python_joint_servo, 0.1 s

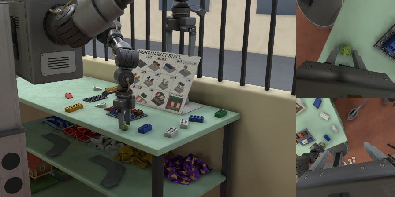R joints 132 40 -116 117 -78 29 162, 459 -292 363, 0 0 -100, 0 -100 0, 110. L joints 81 -9 -114 96 -68 -11 133, 380 -36 23, 0 0 -100, 88 48 0, 44. Torso joints 762. Base. Camera -402 -1291 560, 56 78 -27, 81 -59 0
right.servo_j([2.312, 0.696, -2.029, 2.038, -1.366, 0.513, 2.836])
right.gripper.move(0.110)
left.servo_j([1.420, -0.158, -1.997, 1.667, -1.185, -0.187, 2.317])
left.gripper.move(0.044)
torso.move(0.762)
base.move(0.000, 0.000, 0.000)

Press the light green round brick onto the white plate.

left.servo_j([1.414, -0.159, -2.000, 1.660, -1.181, -0.190, 2.312])
